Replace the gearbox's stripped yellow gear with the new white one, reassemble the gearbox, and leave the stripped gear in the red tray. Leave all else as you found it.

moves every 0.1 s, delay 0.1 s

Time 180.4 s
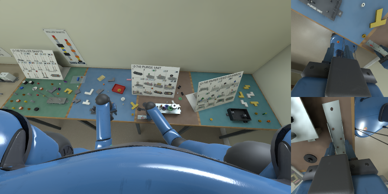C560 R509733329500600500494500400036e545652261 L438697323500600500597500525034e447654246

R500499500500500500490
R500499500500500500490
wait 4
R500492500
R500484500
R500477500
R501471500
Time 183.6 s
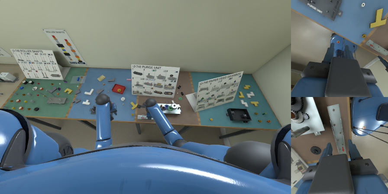C560 R509724329500600500493500400052e546653259 L438697323500600500597500525034e447654246

R500522500
R500516500
R500508500
hold
hold
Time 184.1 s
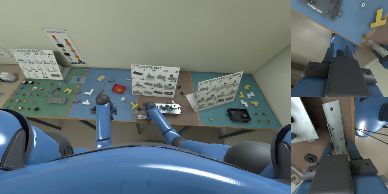C560 R509733329500600500493500400052e545652261 L438697323500600500597500525034e447654246

R500500499500500500460
R500500499500500500460
R500499500500500500460
hold
hold
R500500500500500500460
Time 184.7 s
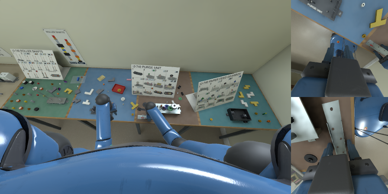C560 R509733329500600500493500400036e545652261 L438697323500600500597500525034e447654246

hold
hold
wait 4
R500493500
R500484500
R500476500
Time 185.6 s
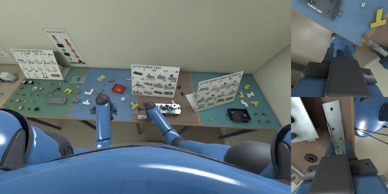C560 R509731329500600500493500400035e546652260 L438697323500600500597500525034e447654245

R500470500
R503463501
R508459503
R517461507
R527467512
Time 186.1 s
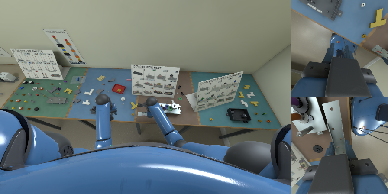C560 R512712330500600500493500400035e547653258 L438697323500600500597500525034e447654246

R535477515
R540485517
R542493519
R543498519
R543500518
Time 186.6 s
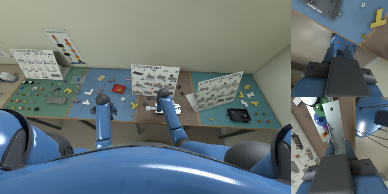C560 R533703339499600500493500400035e551652262 L438697323500600500597500525034e447654246

R541500517
R532502514
R521505509
R510504505
R503503501
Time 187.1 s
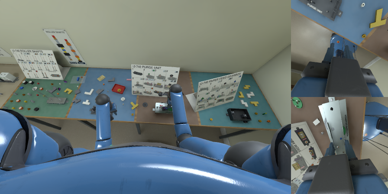C560 R550704346500600500493500400035e553651266 L438697323500600500597500525034e447654245

hold
R499500499
hold
hold
R500500500
R500502500
